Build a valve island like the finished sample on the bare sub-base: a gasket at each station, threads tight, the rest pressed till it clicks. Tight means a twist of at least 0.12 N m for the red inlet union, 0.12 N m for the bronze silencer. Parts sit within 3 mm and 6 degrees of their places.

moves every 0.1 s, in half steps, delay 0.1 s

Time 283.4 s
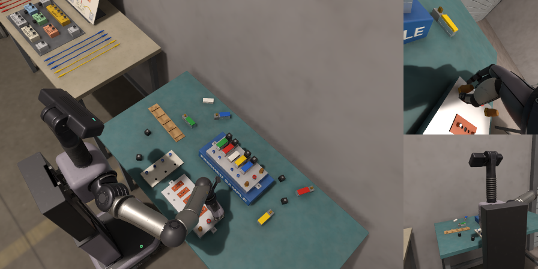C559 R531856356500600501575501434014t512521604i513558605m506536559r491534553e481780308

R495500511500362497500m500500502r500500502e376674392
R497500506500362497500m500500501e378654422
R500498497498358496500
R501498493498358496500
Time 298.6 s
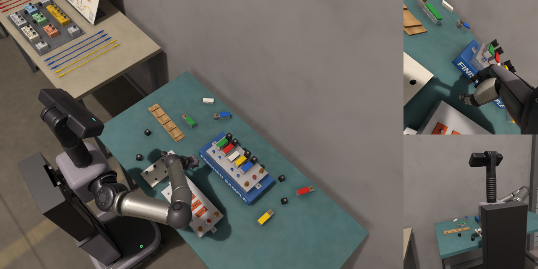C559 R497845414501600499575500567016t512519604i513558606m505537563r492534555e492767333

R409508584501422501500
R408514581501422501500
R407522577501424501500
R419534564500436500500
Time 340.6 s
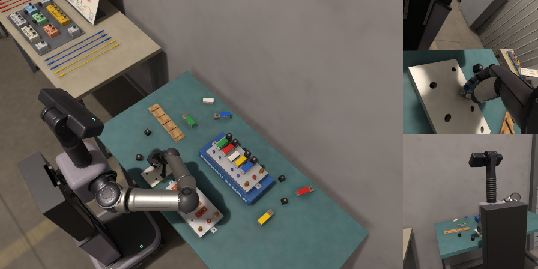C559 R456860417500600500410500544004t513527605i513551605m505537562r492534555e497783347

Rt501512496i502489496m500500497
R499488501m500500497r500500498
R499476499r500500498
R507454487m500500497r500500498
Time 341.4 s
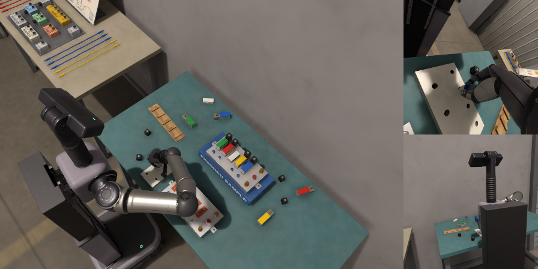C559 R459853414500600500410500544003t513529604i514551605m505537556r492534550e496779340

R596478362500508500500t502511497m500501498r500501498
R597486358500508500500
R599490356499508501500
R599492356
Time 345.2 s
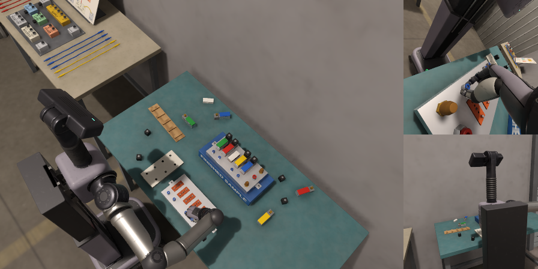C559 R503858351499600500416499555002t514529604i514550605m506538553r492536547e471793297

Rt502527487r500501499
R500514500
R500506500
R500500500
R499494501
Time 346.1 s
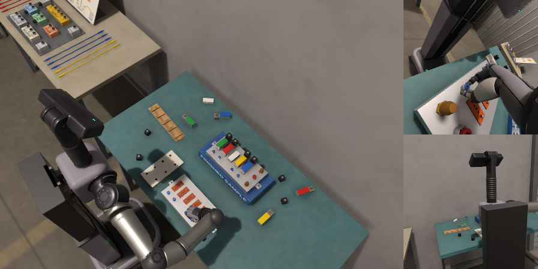C559 R503857351499600500416499555003t514529604i514550605m506538553r492537546e470793296

Rt501521491i503479491
Rt500508498i501493498
Rt500499500i500501500
Rt500498500i499502500
Rt500497500i499503500
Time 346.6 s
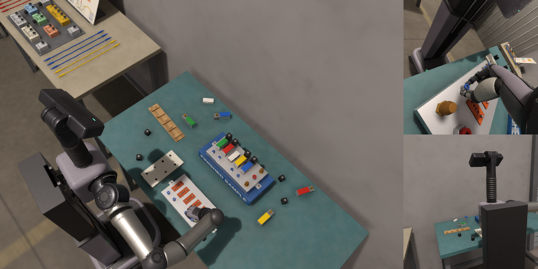C559 R503857351499600500416499555005t514527605i514552606m506538553r492537546e470793296

Rt500497500i499503500
hold
Rt500497500i500501500m500499502r500499502
R499496501t499498500m500499503r500499504
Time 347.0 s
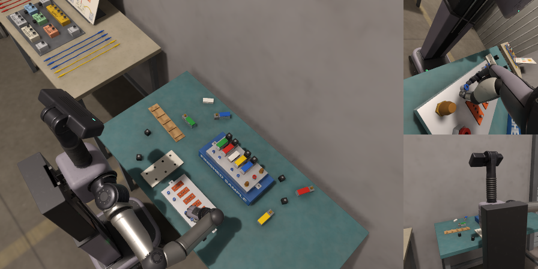C559 R503857351499600500416499555009t514525604i513555606m506538553r492537546e470793296

R499484501m500499506r500499504
R499466501i500501500m500500504r500499504
R499436501500500497500i499501500m500500503r500499504
R499414501m500500502r500499504
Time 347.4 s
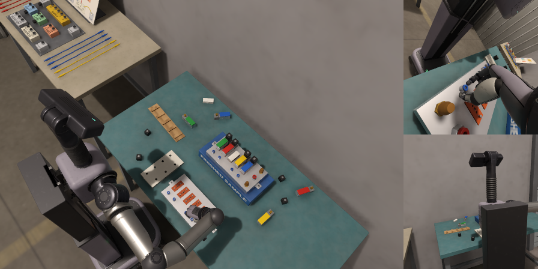C559 R503854351499600500416499555011t513523604i513555606m506537558r492535551e469793296

R497410500r500499504
R497420500m500500502r500499502
R497446500m500500502
R499470501500500500500
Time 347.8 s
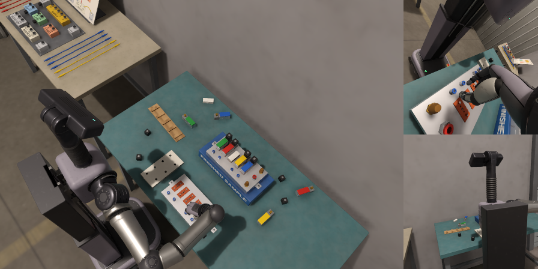C559 R503842351500600500416500555011t513523604i513556606m506537560r492534555e467794294

Rm500500502
hold
hold
hold
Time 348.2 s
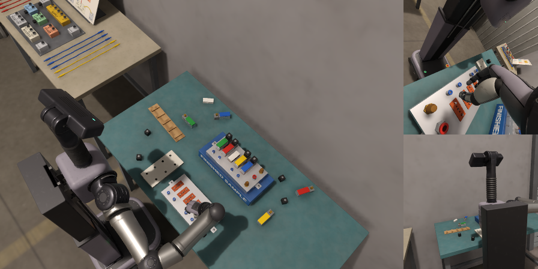C559 R503839351500600500416500555011t513523604i513556606m506536562r492534555e467794294

B501500503
B502500512
B504499525
B507498538
B510498550
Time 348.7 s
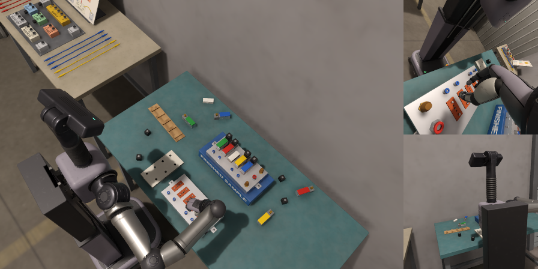C559 R504839355500600500415500552011t513523604i513556606m506536562r492534555e471794297

B512498561
B513498570
B514498576
B515498579
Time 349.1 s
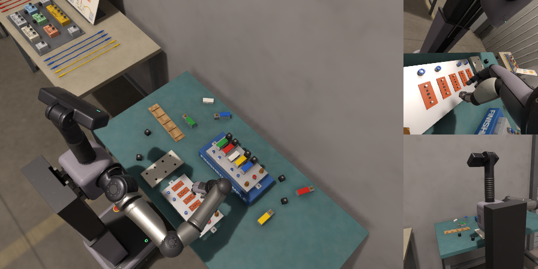C559 R511839379500600500406500535011t513523604i513556606m506536562r492534555e491794320

R499498501 B516498581
B515497580
B514497577
B513498571
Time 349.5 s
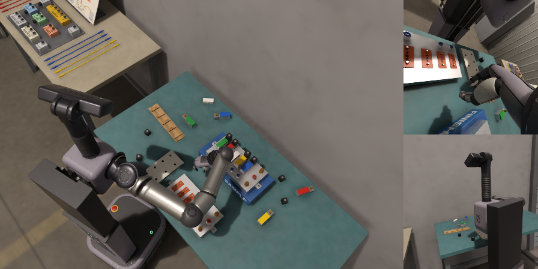C559 R512839406500600500401500515011t513523604i513556606m506536562r492534555e503794340

B512498562
B510498552
B508499541
B505499528
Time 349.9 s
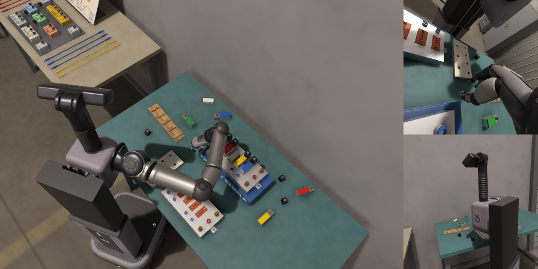C559 R508839430500600500400500497011t513523604i513556606m506536562r492534555e511794363

B503500514
hold
hold
hold
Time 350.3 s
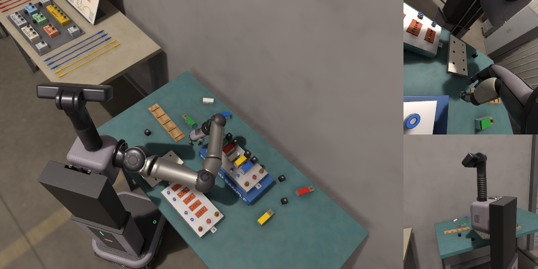C559 R506839437500600500400500492011t513523604i513556606m506536562r492534555e513794371

hold
hold
Rt499498501i500503501m499500502
Rt499490502i501512502m499502513
Rt499478501i503522501m498516533
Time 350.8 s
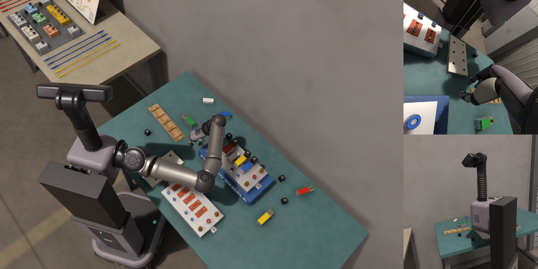C559 R506839437500600500400500492013t513522605i513557606m505536563r492534555e513794371

Rt500471499i506528498m499536540
Rt500475497i506522497m500545530
Ri505513497m502540512
Rm502524501
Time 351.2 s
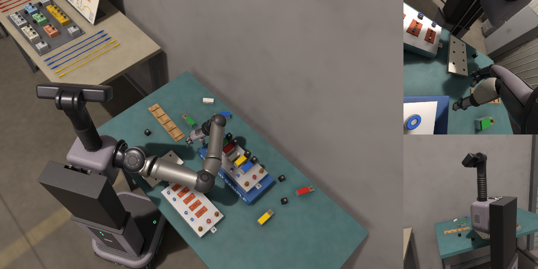C559 R506839437500600500400500492074t512493604i518586605m504573605r492534555e513794371

Rm501511499
Rt500501500i500499500m500498500
R500500511500506500500t500510501i500491500m500487500
R502502527500516500500t500515501i500490500
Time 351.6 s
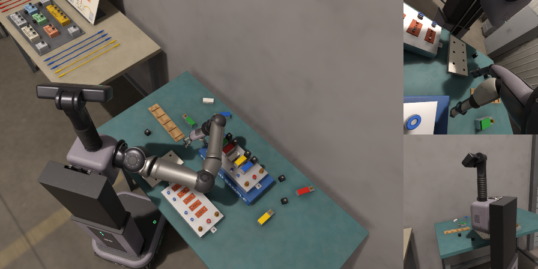C559 R506839437500600500400500492081t512490603i520586605m505588605r492534555e513794371

R508506555500530500500t500514501m500488500
R515510583500546500500t500512500i500492499m500488500
R521512608500560500500t500512500i500490500m500488500
R523516624500570500500t500506500i500489500m500495500
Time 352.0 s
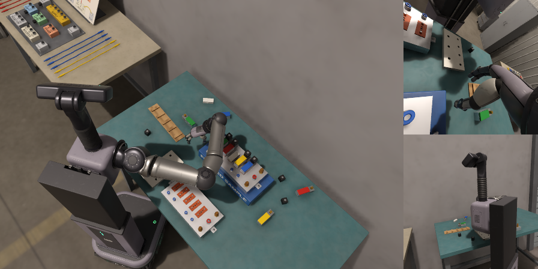C559 R508840445500600500400500508052t512507605i519573605m505570605r492534555e515791377

R526516632500576500500t500504500i500495500m500496500
R526516635501580499500t500503500i500496500
R526516638501580499500t501505499m500496499
R526516638501580499500t501500500i500499500m500499500
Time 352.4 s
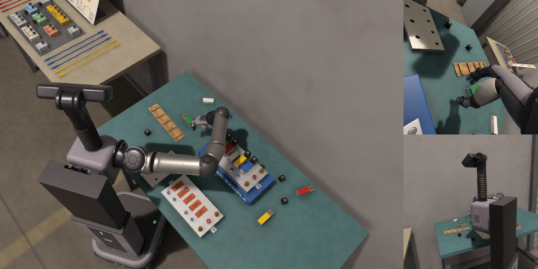C559 R512843464500600499411500545039t512513605i520565605m505564605r492534555e516785389

R524516639501580499500t500505500i500497500m500497500
R526516641501580499500t500500501i501500500m500501501
R524518639501580499500
R526516638501580499500t500499500i500501500
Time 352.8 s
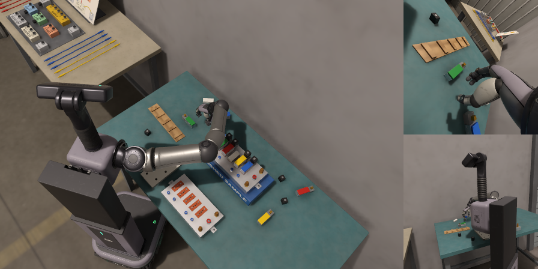C559 R517846485500600499436501577034t513516605i520563606m505563605r492534555e515780403

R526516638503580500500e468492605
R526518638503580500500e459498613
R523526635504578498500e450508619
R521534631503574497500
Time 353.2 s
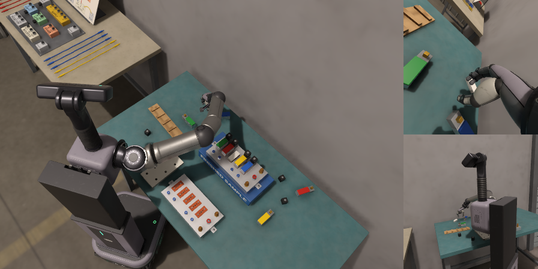C559 R521848503499600499468501595036t513515605i520564606m505564606r492534555e511779415

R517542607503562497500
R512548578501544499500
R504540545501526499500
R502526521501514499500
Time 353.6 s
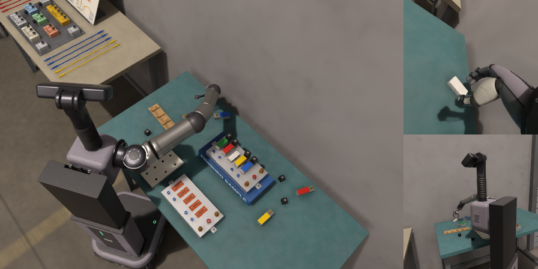C559 R524855522500600499503501600036t513515605i520564606m505564606r492534555e501784434

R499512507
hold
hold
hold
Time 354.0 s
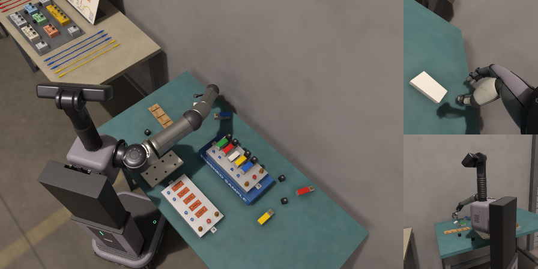C559 R524858523500600500507500600036t513515605i520564606m505564606r492534555e500785436

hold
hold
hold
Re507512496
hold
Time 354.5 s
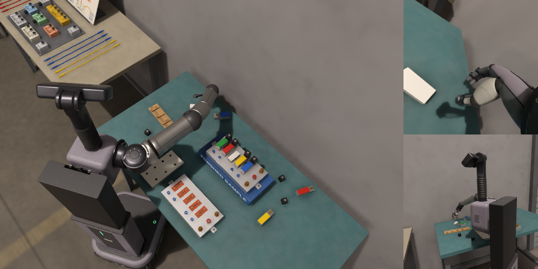C559 R524858523500600500507500600036t513515605i520564606m505564606r492534555e500785436

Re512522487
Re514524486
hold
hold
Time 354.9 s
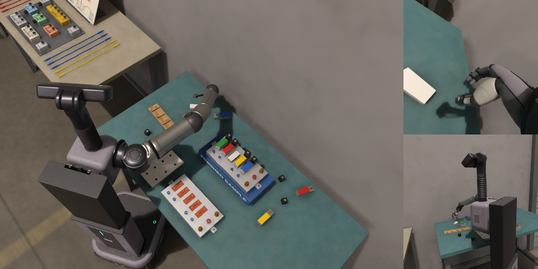C559 R524858523500600500507500600036t513515605i520564606m505564606r492534555e502788434

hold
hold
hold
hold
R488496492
